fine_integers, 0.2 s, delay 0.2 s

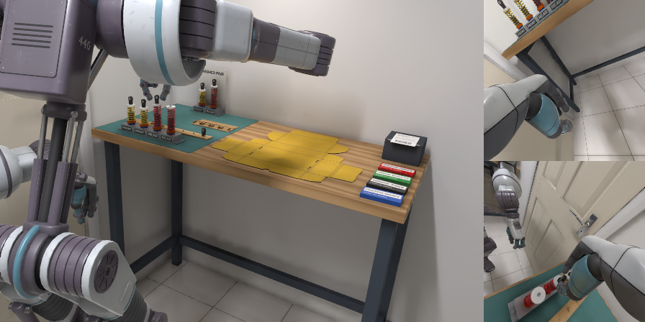R 590 60 1002, 0 0 -100, -31 95 0, 11, tips 21 36 153, 23 80 155, 9 54 93. L 273 169 688, 0 0 -100, -100 0 0, 20, tips 22 -38 153, 30 -78 154, 6 -78 154. Base. Camera -753 -479 1333, 92 16 -36, 19 -98 6
59031,5965,100245,-4959,30977,-21,1056,2116,3627,15303,2328,8021,15451,878,5424,9292,27344,16899,68818,-22229,22167,13,1968,2153,-3800,15328,2972,-7775,15435,597,-7841,15430,0,0,0

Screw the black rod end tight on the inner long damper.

58942,6046,100286,-16790,26586,17,665,2216,4126,15203,2428,7621,15351,878,5424,9192,27351,16901,68845,-22231,22170,2,2017,2166,-3766,15336,2969,-7836,15453,598,-7880,15443,7,4,-2
